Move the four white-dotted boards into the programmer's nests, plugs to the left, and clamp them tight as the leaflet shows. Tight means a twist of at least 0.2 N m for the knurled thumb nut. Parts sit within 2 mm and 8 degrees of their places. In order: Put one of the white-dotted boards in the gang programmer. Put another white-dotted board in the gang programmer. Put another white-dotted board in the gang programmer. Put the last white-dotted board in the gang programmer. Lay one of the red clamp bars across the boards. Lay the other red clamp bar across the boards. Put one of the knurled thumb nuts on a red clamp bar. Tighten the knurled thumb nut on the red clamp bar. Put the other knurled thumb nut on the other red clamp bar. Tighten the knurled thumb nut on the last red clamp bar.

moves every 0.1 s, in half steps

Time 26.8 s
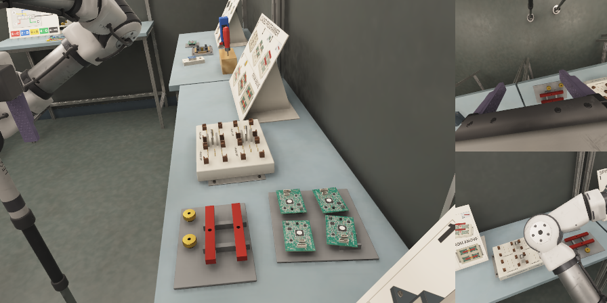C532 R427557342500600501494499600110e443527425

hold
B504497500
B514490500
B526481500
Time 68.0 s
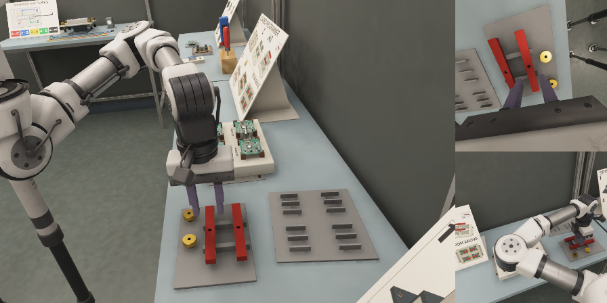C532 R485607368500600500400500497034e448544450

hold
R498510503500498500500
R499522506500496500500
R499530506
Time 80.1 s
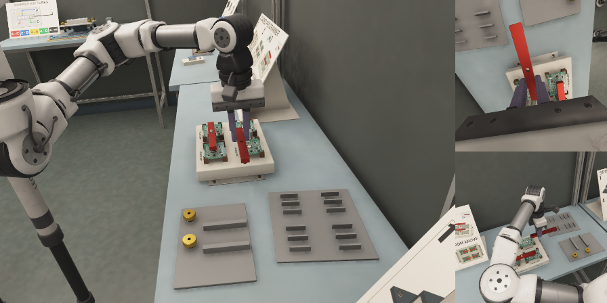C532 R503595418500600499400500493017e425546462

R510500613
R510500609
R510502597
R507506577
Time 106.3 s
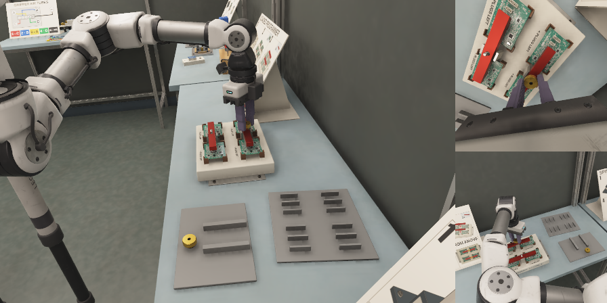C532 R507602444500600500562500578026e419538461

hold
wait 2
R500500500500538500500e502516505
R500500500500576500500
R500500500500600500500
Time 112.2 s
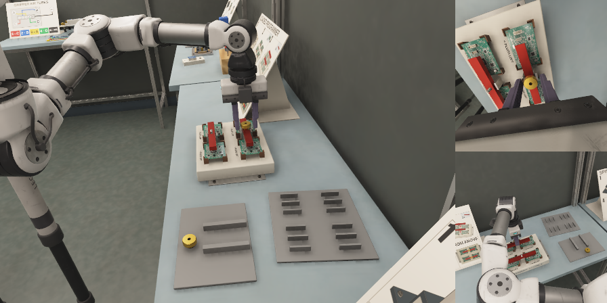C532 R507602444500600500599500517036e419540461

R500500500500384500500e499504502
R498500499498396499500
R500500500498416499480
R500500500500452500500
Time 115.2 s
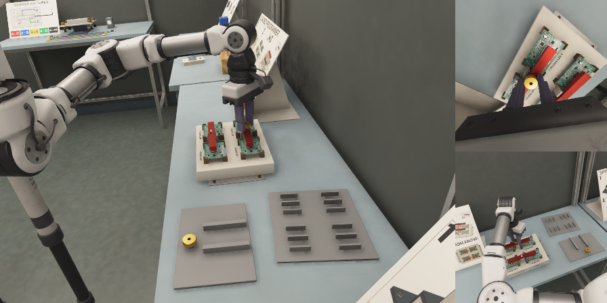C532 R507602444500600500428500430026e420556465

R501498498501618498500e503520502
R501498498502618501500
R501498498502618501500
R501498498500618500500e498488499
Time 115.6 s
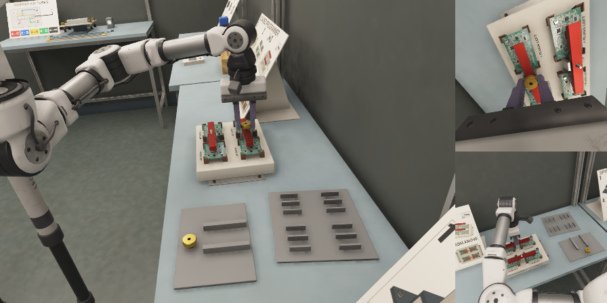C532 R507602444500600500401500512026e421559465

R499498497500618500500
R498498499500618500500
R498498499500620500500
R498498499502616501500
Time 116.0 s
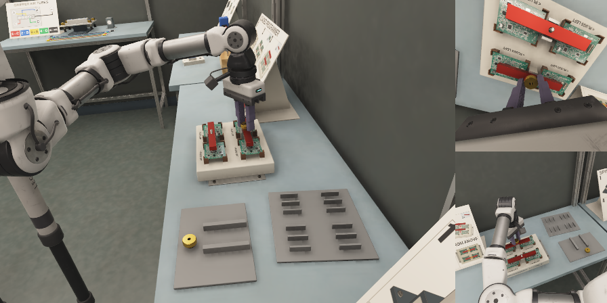C532 R507602444501600500448501585026e420559465

R498498499502604501500
R498498499502584501510
R498498499500548500500
R498498499500516500500
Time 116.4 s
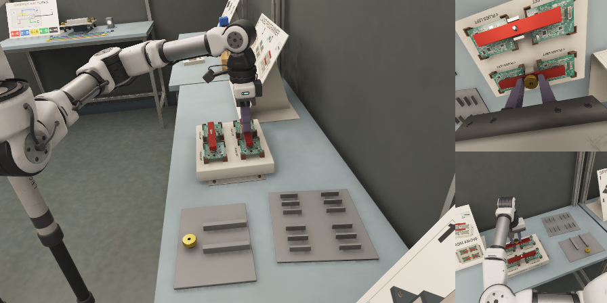C532 R507602444501600499495501600035e421561466

hold
hold
hold
hold
R500500500500464500500
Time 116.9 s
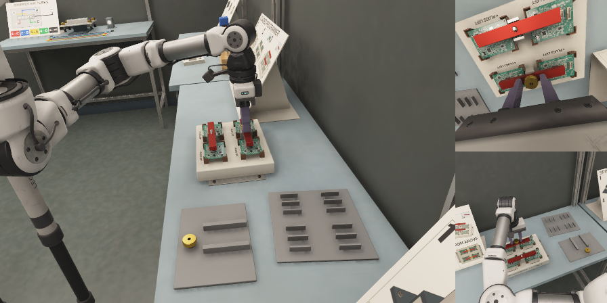C532 R507602444501600500492500600036e421561466

R500500500499424502500
R500500500499400502500
R500500500500388500500
R500500500501384498500
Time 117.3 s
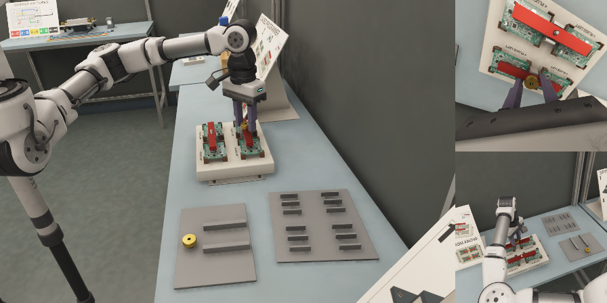C532 R507602444500600500425500566036e421558465

R500500500498382499500
R500500500498382499500
R500500500498382499500
R500498500500382500500
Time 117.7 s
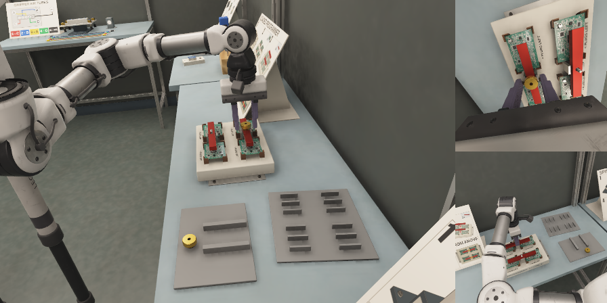C532 R507602444500600500402500482036e420555465

R499498502500382500500
R500500500498382499500
R500500500498382499500
R500500500500382500500
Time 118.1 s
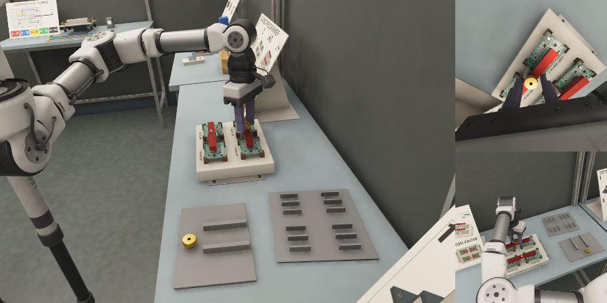C532 R507602444500600500452500412036e419550464

R500500500500382500500
R500500500498382499500
R500500500498382499500
R500500500500382500500
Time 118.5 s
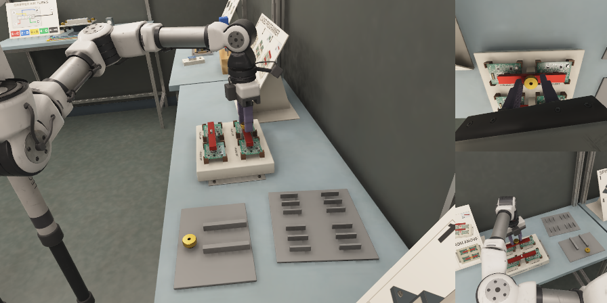C532 R507602444500600500539500408036e419545463

R500500500500382500500
R500500500500382500500
R500500500500382500500
R500500500499384497500e497502501
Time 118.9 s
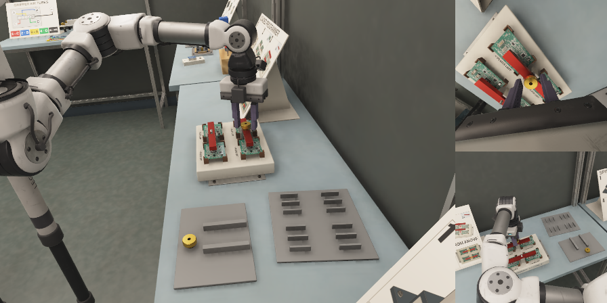C532 R507602444499600500596501473036e419539461

R500500500498384499500
R500500500498382499500e500502500
R500498500500384500500e501508503
R500500500500396500500
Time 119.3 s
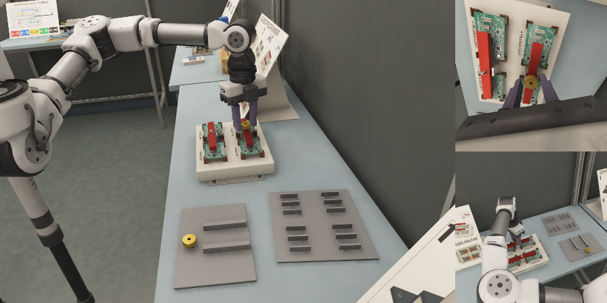C532 R507602444500600500583500556036e418541462

R500500500500416500479
R500500500500452500500
hold
R500500500500498500500
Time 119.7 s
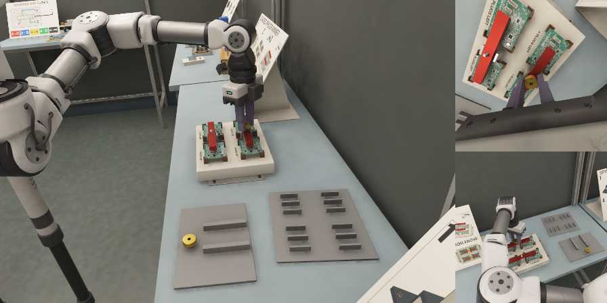C532 R507602444500600500562500578026e418538461

hold
hold
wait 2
R500500500500532500500
R500500500500566500500
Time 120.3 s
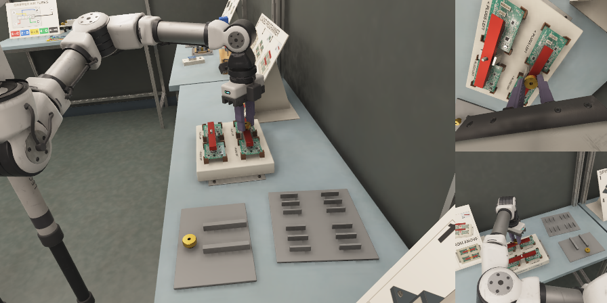C532 R507602444500600500574500567025e418539461

R500500500500584500500
R500500500500594500500e502526508
R500500500502600501500
R500500500502600501500
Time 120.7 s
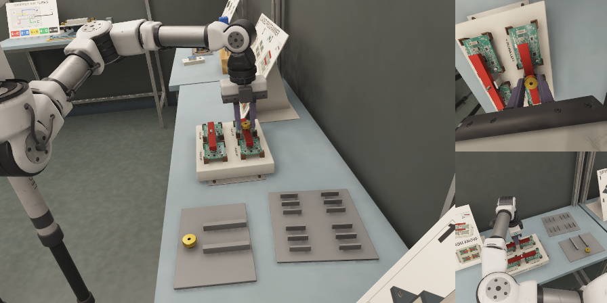C532 R507602444500600500600500501025e419544463

R500500500502600501500
R500500500500600500500
R500500500500600500500e503528506
R500500500502600501500
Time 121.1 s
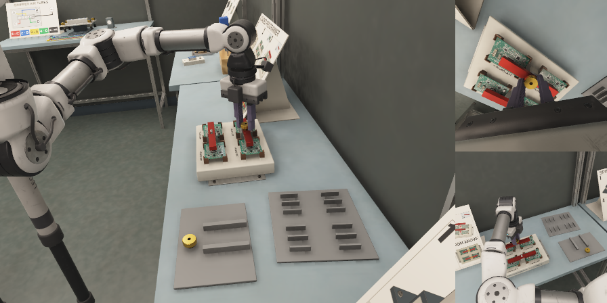C532 R507602444500600500574500432025e419549464

R500500500502600501500
R500500500502600501500
R500500500502600501500
R500500500502602501500
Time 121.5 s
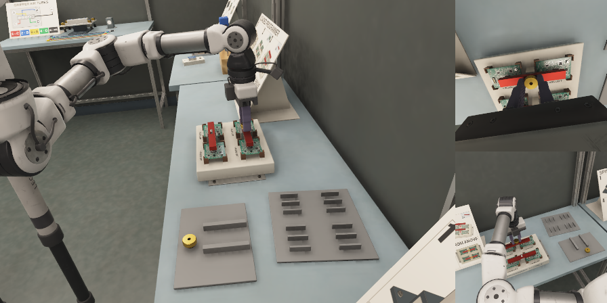C532 R507602444500600500507500400025e419553465

R500500500502602501500
R500500500502598501500
R500500500500588500500
R500500500500576500500
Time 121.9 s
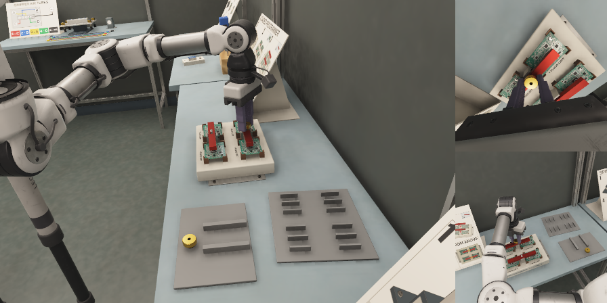C532 R507602444500600500441500419025e420555465

R500500500500566500500
R500500500500560500500
R500500500500558500500
R500500500502558501500
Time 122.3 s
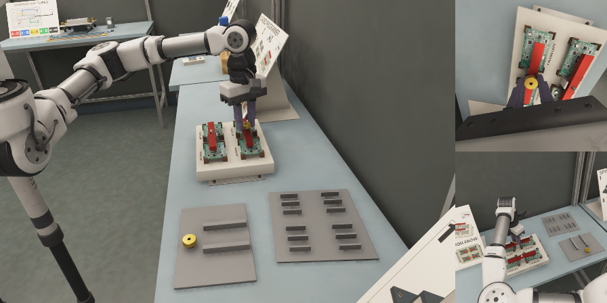C532 R507602444500600500411500454025e420557465

R500500500502558501500
R500500500500558500500e502512501
R500500500500558500500
R500500500500556500500
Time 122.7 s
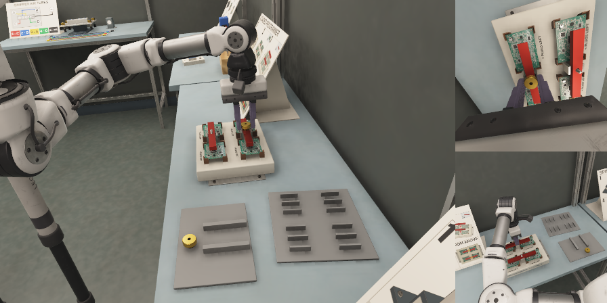C532 R507602444500600500400500496025e421559465

R500500500500542500500
R500500500500528500500
R500500500500520500500
R500500500500520500500
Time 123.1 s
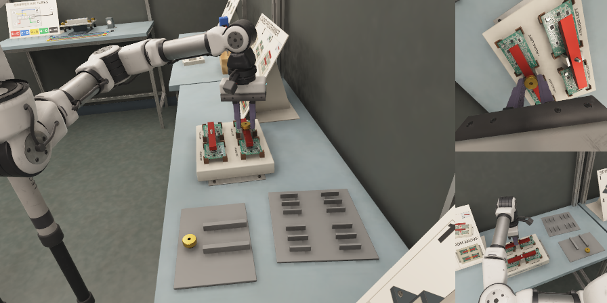C532 R507602444500600500401500517025e421560465

R500500500500520500500
R500500500500520500500e496488500
R500500500500520500500e494476499
R500500500500498500500e500502500
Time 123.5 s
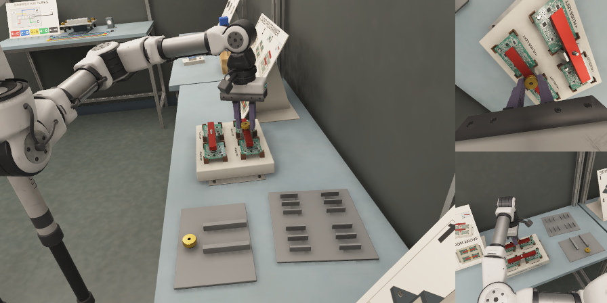C532 R507602444500600500404500529025e420557465

Re502514501
hold
hold
hold
R500500500500506500500
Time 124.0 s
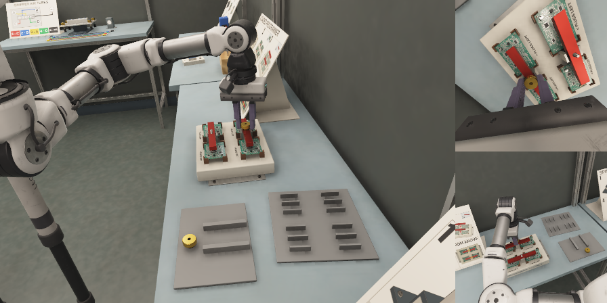C532 R507602444500600500403500526025e421559465

R500500500500514500500
R500500500500514500500
hold
hold
R500500500500502500512
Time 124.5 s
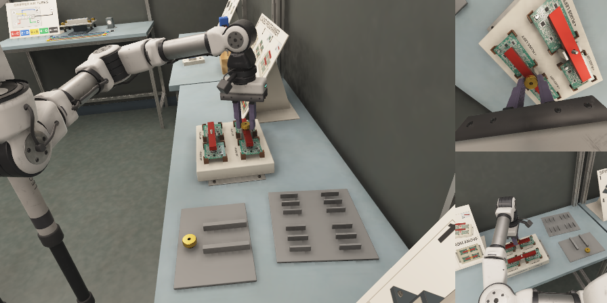C532 R507602444500600500405500532025e421559465

hold
hold
hold
R500498500
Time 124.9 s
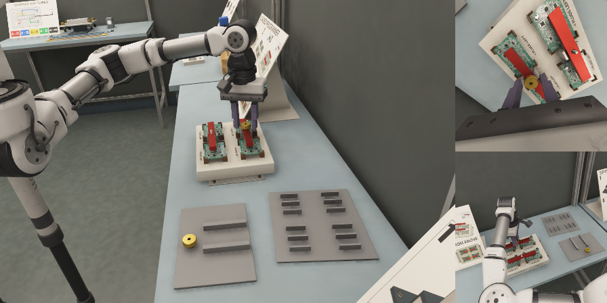C532 R507602444500600500405500532037e421559465

R500484500e499478497
R499470497e494454494
R493468480500498500500
R485476457500492500503
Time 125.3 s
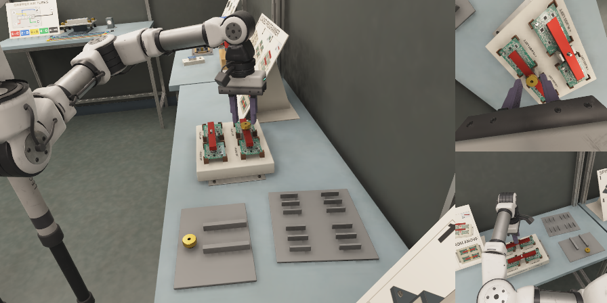C532 R506597441500600500405500531037e420553464

R474486428500474500500
R464492404500452500500
R460496392498430499500
R459498390498414499500
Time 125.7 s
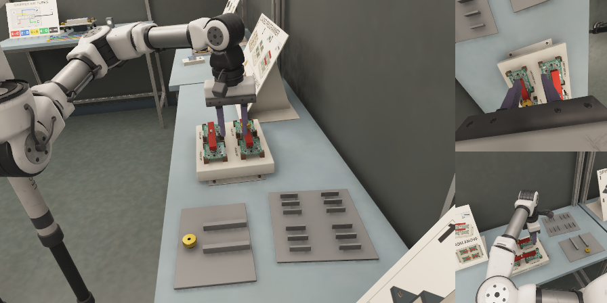C532 R498595420501600500401501490040e419547464

R460500392497408501500e514468487
R461500393497410501500e520466484
R461500393497410501500
R461500391497406501500
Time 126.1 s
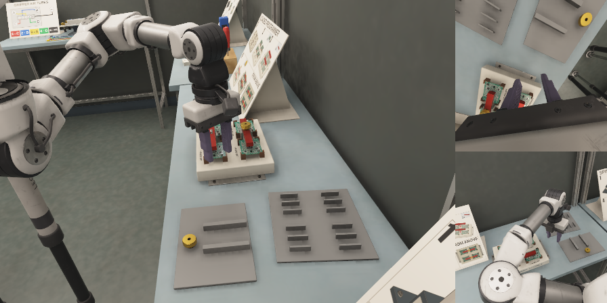C532 R489595397500600500430500429040e423538460

R460500388497404501500
R458500387497406501500
R461502393497416501500e549458458
R464506402498428499500e567500471
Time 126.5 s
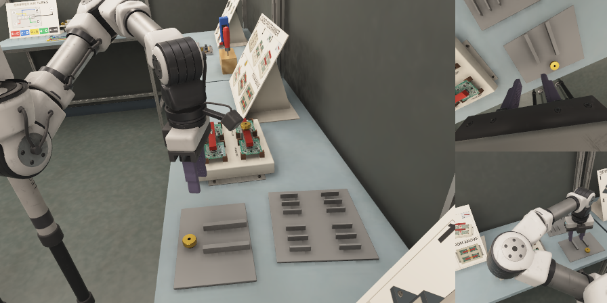C532 R480596374500600500489500401040e431525450

R471520417498450499500e575534480
R475536433497470501500e576552483
R483548453499486502500e569568491
R491556472e553564495
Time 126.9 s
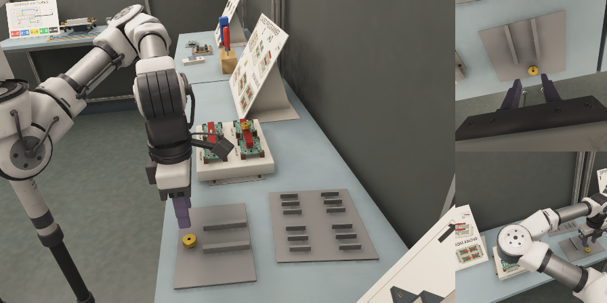C532 R475604361500600500509500400040e447535447

R496548486500498500500e531542499
R497530494
R499514497
hold
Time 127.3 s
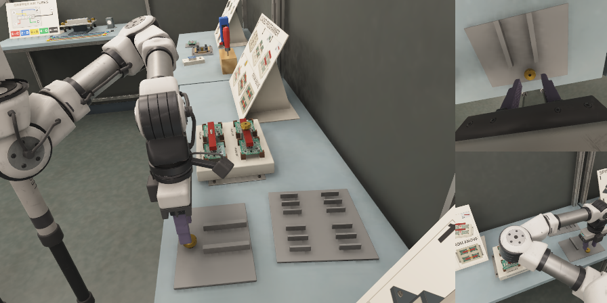C532 R475610360500600500510500400040e452541446

hold
hold
R501510503
R503524504498500499500
R503532504
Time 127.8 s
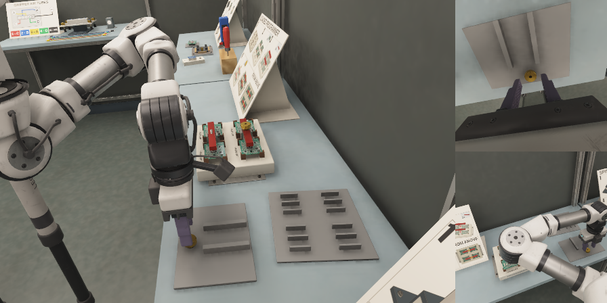C532 R475612360500600500510500400040e452542446

R501532503
R500524500
R500516500
R500508500
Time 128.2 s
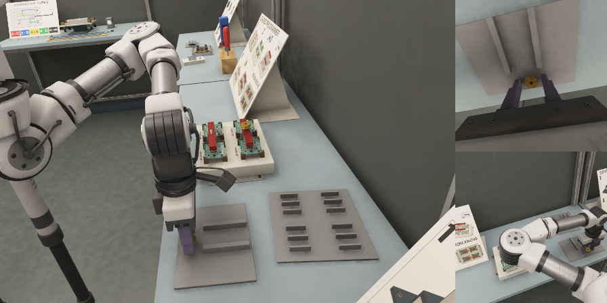C532 R475618360500600499510499400040e453545447

hold
hold
R500500500500500500475
hold
hold
